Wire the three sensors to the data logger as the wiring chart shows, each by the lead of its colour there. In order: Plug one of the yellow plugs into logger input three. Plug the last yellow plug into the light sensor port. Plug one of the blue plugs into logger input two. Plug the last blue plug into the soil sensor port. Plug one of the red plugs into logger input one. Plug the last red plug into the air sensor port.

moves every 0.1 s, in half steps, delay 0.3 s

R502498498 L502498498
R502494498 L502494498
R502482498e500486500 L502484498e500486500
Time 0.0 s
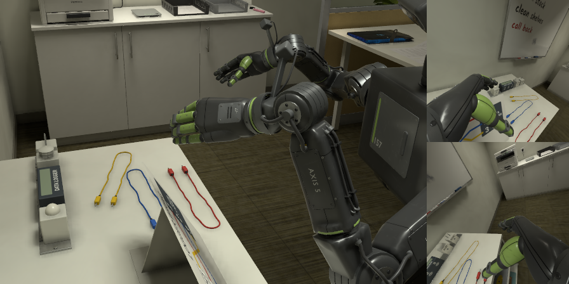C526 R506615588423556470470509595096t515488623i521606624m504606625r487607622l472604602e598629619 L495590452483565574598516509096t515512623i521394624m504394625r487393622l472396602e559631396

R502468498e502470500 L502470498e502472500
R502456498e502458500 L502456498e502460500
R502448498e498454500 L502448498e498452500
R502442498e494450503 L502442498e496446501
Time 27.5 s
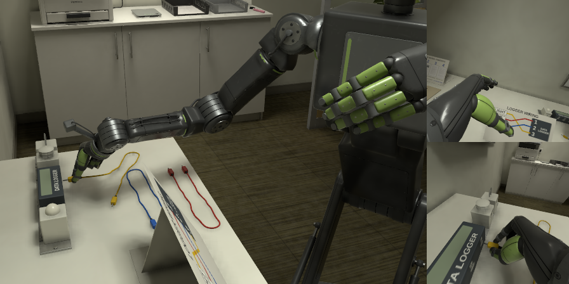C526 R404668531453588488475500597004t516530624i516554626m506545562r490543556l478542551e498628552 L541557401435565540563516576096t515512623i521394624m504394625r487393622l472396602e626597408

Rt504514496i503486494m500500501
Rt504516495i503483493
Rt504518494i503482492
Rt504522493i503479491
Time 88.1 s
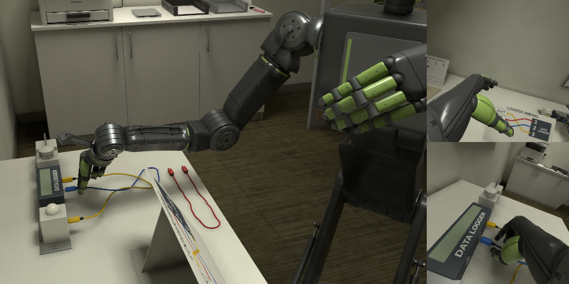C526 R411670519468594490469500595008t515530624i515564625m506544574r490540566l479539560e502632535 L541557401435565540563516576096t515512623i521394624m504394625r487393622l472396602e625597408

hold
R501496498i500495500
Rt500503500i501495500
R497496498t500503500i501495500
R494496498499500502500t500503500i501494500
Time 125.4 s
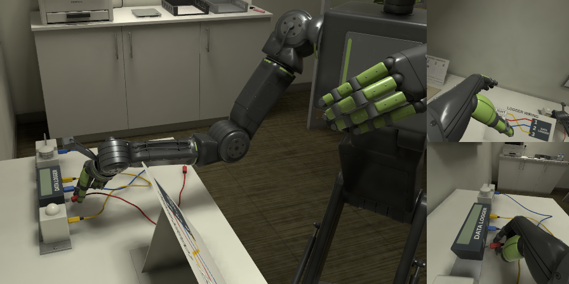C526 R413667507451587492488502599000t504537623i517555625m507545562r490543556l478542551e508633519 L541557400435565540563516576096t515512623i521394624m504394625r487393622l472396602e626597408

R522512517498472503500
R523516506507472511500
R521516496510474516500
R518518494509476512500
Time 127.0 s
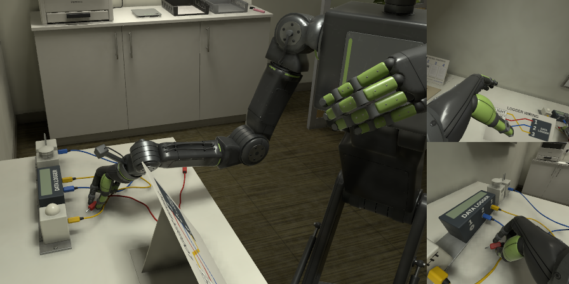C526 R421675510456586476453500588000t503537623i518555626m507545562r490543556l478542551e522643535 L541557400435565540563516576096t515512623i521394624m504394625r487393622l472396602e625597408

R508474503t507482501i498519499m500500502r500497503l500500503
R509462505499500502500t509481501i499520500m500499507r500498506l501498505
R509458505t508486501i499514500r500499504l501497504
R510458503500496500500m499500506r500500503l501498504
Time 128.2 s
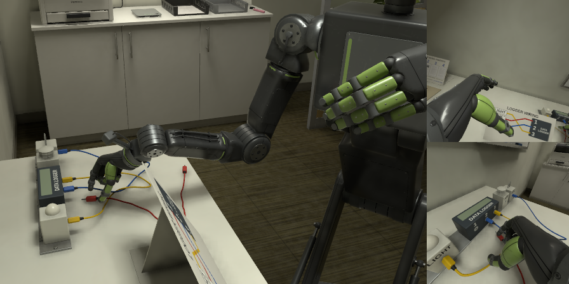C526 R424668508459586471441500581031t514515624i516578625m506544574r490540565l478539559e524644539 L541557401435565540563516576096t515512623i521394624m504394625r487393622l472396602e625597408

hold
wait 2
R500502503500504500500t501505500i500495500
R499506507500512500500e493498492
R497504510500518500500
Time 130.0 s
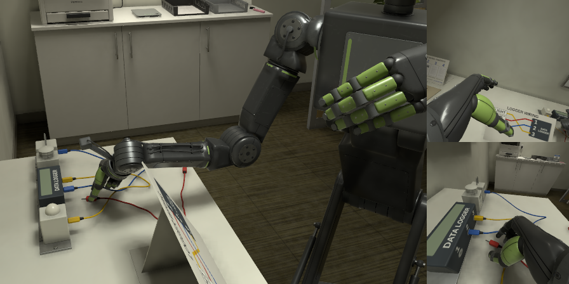C526 R419672517450587498495499600021t515522625i515573626m506544574r490540566l479539560e515638523 L541557400435565540563516576096t515512623i521394624m504394625r487393622l472396602e625597408

Ri500501499
hold
hold
Ri499501500
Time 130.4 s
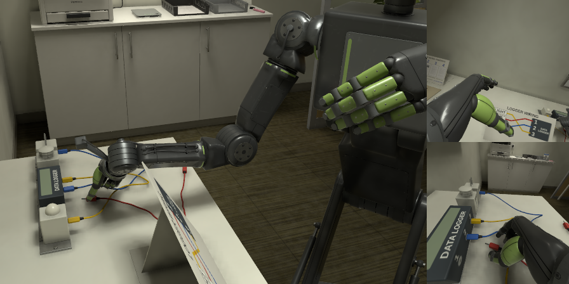C526 R419672518450587501500499600022t515522625i515573625m506544574r490540566l479539560e513636522 L541557401435565540563516576096t515512623i521394624m504394625r487393622l472396602e625597408

hold
R503500502t500506500i500497500
R503510502i500496500
R505522504498502499500t500505500i500496500
R503524502t500505500i500496500
R503518502t500505500i500497501
R502508501i500497501
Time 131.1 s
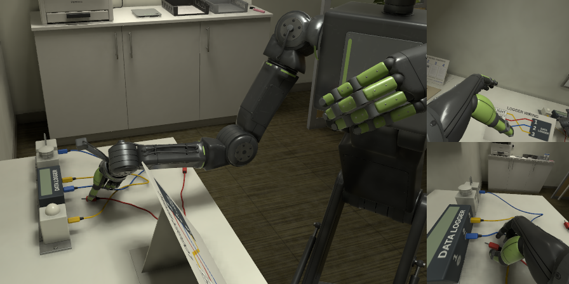C526 R419675518450587501500500600014t515527625i515568625m506544574r490540566l479539560e513637522 L541557401435565540563516576096t515512623i521394624m504394625r487393622l472396602e625597408

Rt500505500i500496500
Rt499506500i500494500
R502504501t499506500i500494500
Rt499507499i501494500
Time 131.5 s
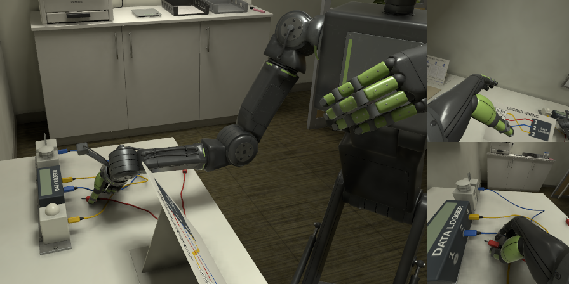C526 R419677518450587501501500600007t516531625i516564626m506544574r490540566l479539560e513637522 L542557400435565540563516576096t515512623i521394624m504394625r487393622l472396602e625597408

Ri501493499
Rt499510497i501490497m500500499r500500499l500500499
Rt500518493i503482493m500500497r500500497l500500497
Rt501525490i504476489l501500497
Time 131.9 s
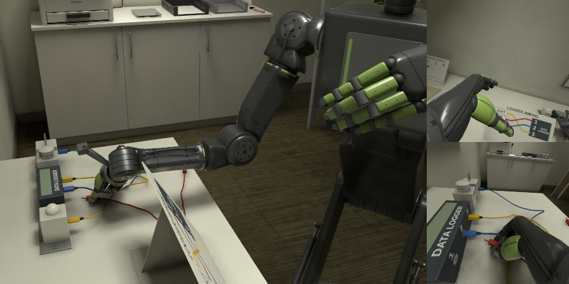C526 R419677519450587501501500600002t516535625i516560626m506544574r490540566l479539560e513637522 L541557400435565540563516576096t515512623i521394624m504394625r487393622l472396602e625597408

Ri504476490m500500497r500500497
Ri503477490m500500497r500500497l501501498
Rm500500497l501501498
Rm500500497r500500497l500500498
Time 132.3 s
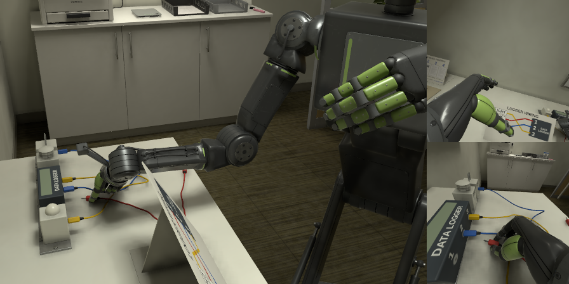C526 R419677518450587501501500600000t517537625i518558626m506544571r490540563l479539557e513637522 L541557400435565540563516576096t515512623i521394624m504394625r487393622l472396602e625597408

Rm500500497l500500498
R507498498m500500497r500501497l500500498
R512488491
R514476488497494500500m500500497r500501498l500501498e508506509
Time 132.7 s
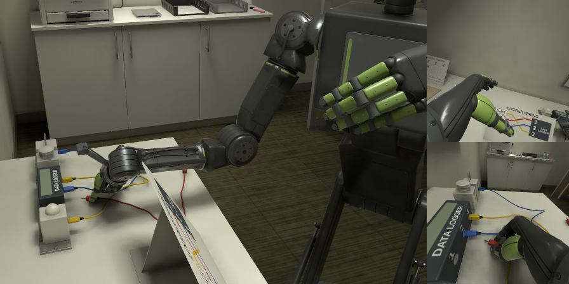C526 R419677518450587500501500600000t516537625i516558626m506544567r490540560l479540554e513637522 L541557400435565540563516576096t515512623i521394624m504394625r487393622l472396602e625597408

R514464496497488500500t501518494i503482494e510512526
R509456507497482500500t501512496i502488496m500501498r499501498
R503448512496476505500l500501499
R495450503498472506500r500501499
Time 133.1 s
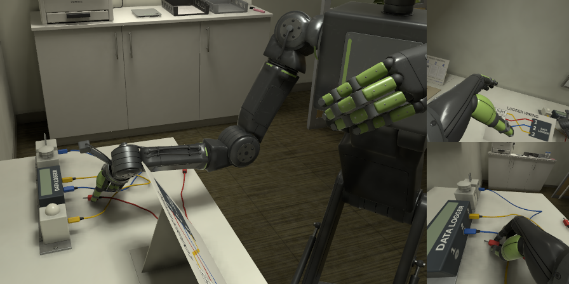C526 R421673517451587497497501600000t515537625i516559626m506544564r490541557l479541552e515638525 L541557400435565540563516576096t515512623i521394624m504394625r487393622l472396602e625597408

R490466477500472503500r500502499
R487486459503476500500
R487506462504480498500
R488516473503484500500
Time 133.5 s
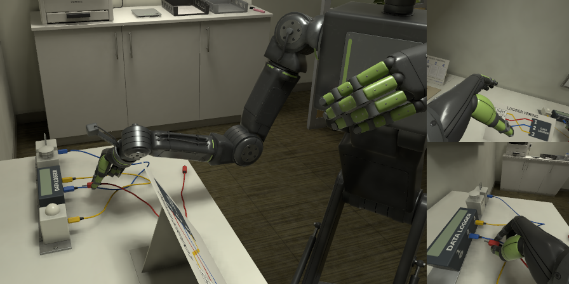C526 R421664516450586486477502597001t515536625i516559626m506545563r490543556l478542551e517640530 L541557401435565540563516576096t515512623i521394624m504394625r487393622l472396602e625597408

R492520484500490500500
R495516493500496500500
R498508499
R497500500
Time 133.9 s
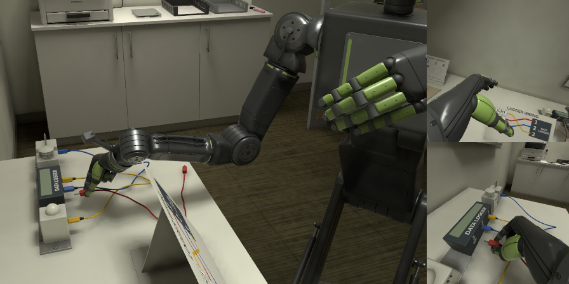C526 R418667509453587483466501594001t515536625i516559626m506545563r490543555l478542551e516640529 L541557400435565540563516576096t515512623i521394624m504394625r487393622l472396602e625597408

hold
R500496500
R500496500
hold
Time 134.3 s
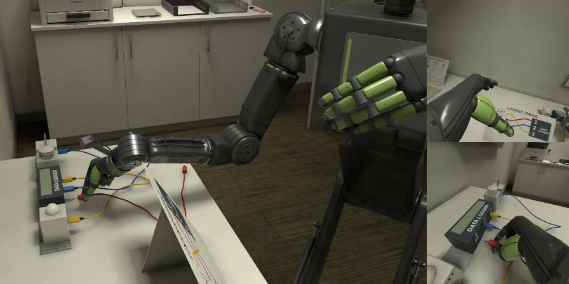C526 R417668508453587483466500594001t515536625i516559626m506545563r490543555l478542551e515639529 L541557401435565540563516576096t515512623i521394624m504394625r487393622l472396602e625597408

hold
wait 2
R498498496500502500500
R495498493500506500500
R492496494500508500500
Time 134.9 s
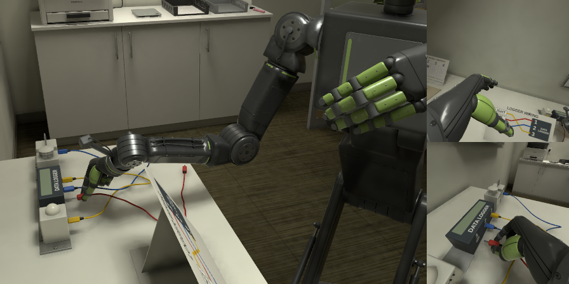C526 R416668508453587483466500594001t515536625i516559626m506545563r490543555l478542551e515639528 L541557401435565540563516576096t515512623i521394624m504394625r487393622l472396602e625597408

R494496495500508500500
R494496495
R491498495
R490498497
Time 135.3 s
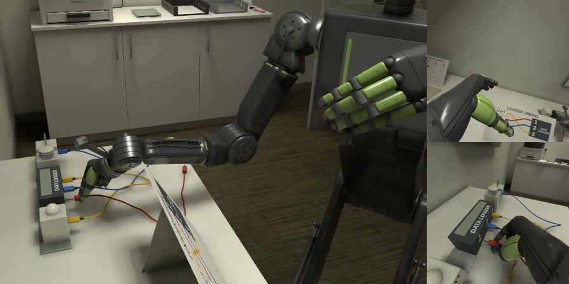C526 R415668507452587485471500596001t515536625i516559626m506545563r490543555l478542551e512637525 L541557400435565540563516576096t515512623i521394624m504394625r487393622l472396602e625597408

R490496497
R494494498
R494496498i502486495
R497498498t504515495i503484494
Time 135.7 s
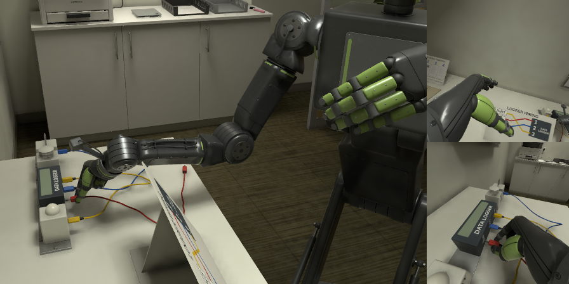C526 R413668506453587485471500596001t514536625i516559626m506545563r490543555l478542551e510636524 L541557401435565540563516576096t515512623i521394624m504394625r487393622l472396602e625597408

Rt504517494i503482493
Rt505519493i504480492
Rt505521492i504478491
Rt506523491i504476490
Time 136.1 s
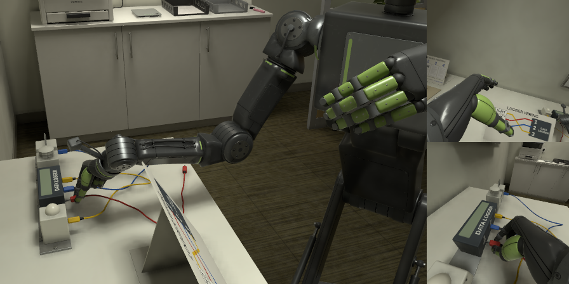C526 R412668506453587486471500596000t513537624i516559626m506545563r490543555l478542551e510635524 L541557401435565540563516576096t515512623i521394624m504394625r487393622l472396602e625597408

hold
R498496499
R497496500t509523491
hold
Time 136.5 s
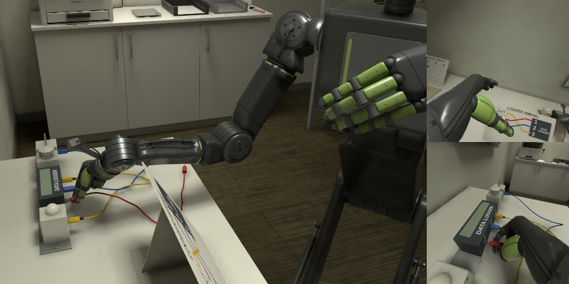C526 R412668505453587485471500596000t511537624i516559626m506545563r490543555l478542551e510635523 L541557400435565540563516576096t515512623i521394624m504394625r487393622l472396602e625597408

hold
hold
R505496504
R512496507
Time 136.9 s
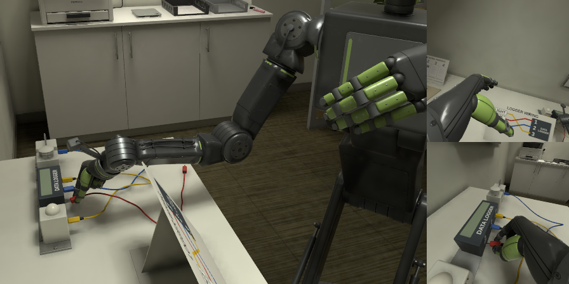C526 R412668505453587485471500596000t511537624i516559626m506545563r490543555l478542551e510635523 L541557401435565540563516576096t515512623i521394624m504394625r487393622l472396602e625597408

R517498508t509520493i504480492
R517498508t506514496i502486496m500500499
R513496506t503511497i501488496
R510498503
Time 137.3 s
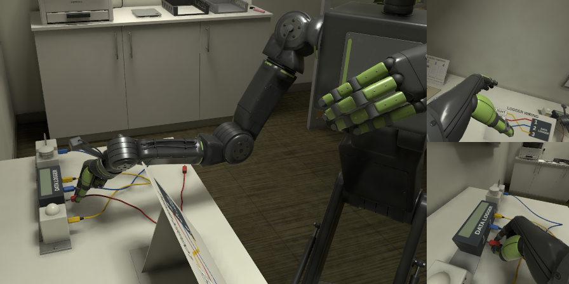C526 R414668506452587485471500596000t516537625i516559626m506545563r490543555l478542551e511636525 L541557400435565540563516576096t515512623i521394624m504394625r487393622l472396602e625597408

hold
Rt501512496
R502496501
hold
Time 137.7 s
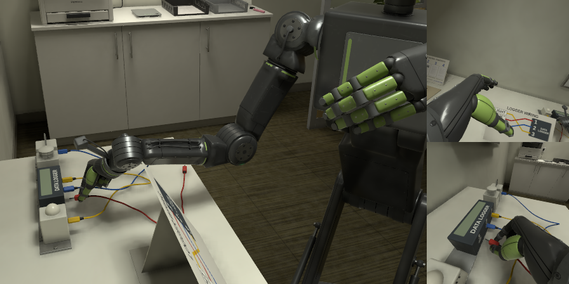C526 R415668507452587485471500596001t518536625i516559626m506545562r490543555l478542551e513637525 L541557401435565540563516576096t515512623i521394624m504394625r487393622l472396602e625597408

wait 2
R502496501499496502500
R502496501499492504500t500512496m500500501
R502498501497488508500
R502498501497486508500e511510529
R502496501498484509500
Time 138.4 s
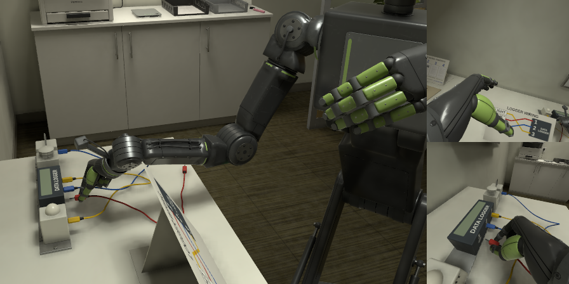C526 R415668507452586484469501595001t517536625i516559626m506545562r490543555l478542551e514638526 L541557401435565540563516576096t515512623i521394624m504394625r487393622l472396602e625597408

R502496501497484510500
R502498501497486508500
R502496501497488508500
R500496500498490506500
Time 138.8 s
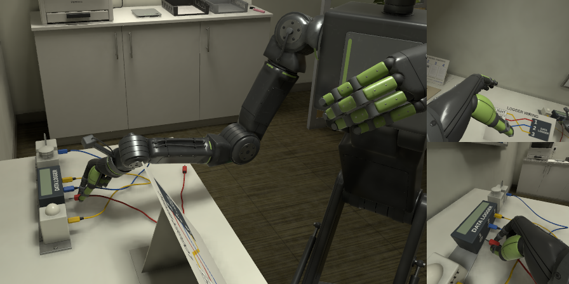C526 R415668507449583477459500591001t517536625i516559626m506545563r490543555l478542551e517641533 L541557401435565540563516576096t515512623i521394624m504394625r487393622l472396602e625597408

R499498502499492504500t499512497i502487496
R496498499
R493498499
R490496497
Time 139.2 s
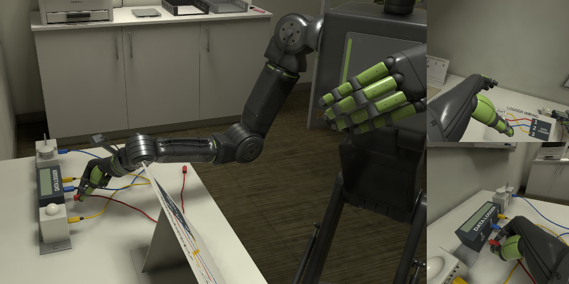C526 R415668507447580471451500587001t517536625i516559626m506545563r490543555l478542551e518642536 L541557401435565540563516576096t515512623i521394624m504394625r487393622l472396602e625597408

R491496495
R495496496
R497496498t503513495i502486495
Rt504515494i503484494
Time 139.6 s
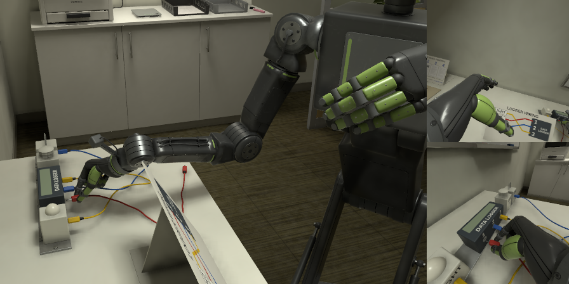C526 R413668506447580470450500587001t514536625i516559626m506545563r490543555l478542551e517641535 L541557401435565540563516576096t515512623i521394624m504394625r487393622l472396602e625597408

Rt505517493i503482493
Rt505520493i504480492
Rt505522492i504479491
Rt505523491i504477490
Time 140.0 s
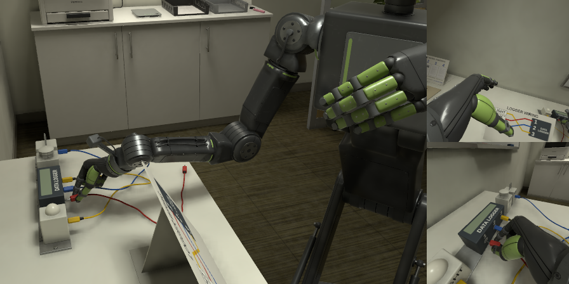C526 R412668506447580471451499587001t513536625i516559626m506545563r490543555l478542551e516641535 L541557401435565540563516576096t515512623i521394624m504394625r487393622l472396602e625597408

R504498501i502476490
R509498507500502500500t508523491i503477490
R511500509500506500500t508517495i503483494
R509500505500510500500t506511497i501488496m500500499
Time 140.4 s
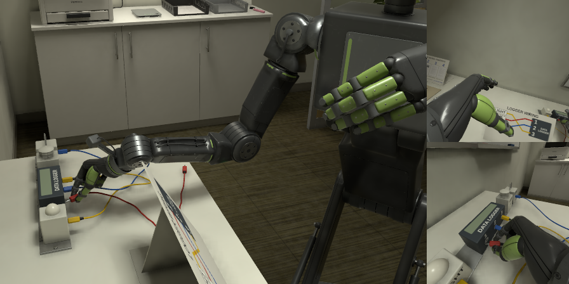C526 R412668506447580470450500587000t512537624i516558626m506545563r490543555l478542551e516641535 L541557400435565540563516576096t515512623i521394624m504394625r487393622l472396602e625597408

R504500501500508500500
Rt502512496
hold
hold
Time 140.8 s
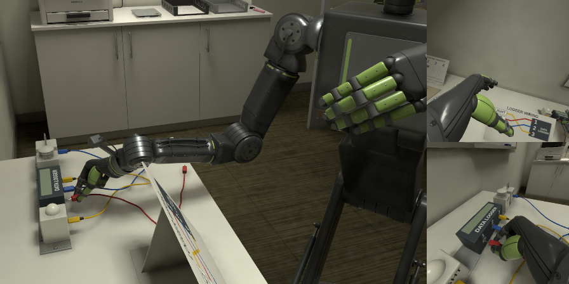C526 R413668507446580473455500589001t517536625i516559626m506545562r490543555l478542551e517641534 L541557401435565540563516576096t515512623i521394624m504394625r487393622l472396602e625597408

hold
hold
hold
hold
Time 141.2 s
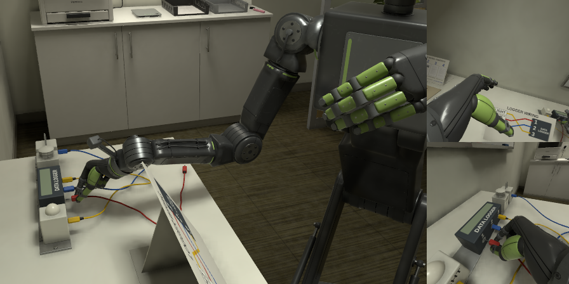C526 R413668507446580473455500589001t517536625i516559626m506545562r490543555l478542551e517641534 L541557401435565540563516576096t515512623i521394624m504394625r487393622l472396602e625597408

hold
R503496500500498500500
R503496500500496500500
R500496500500496500500t500512496
hold
R496496499
R492496497
R492496497
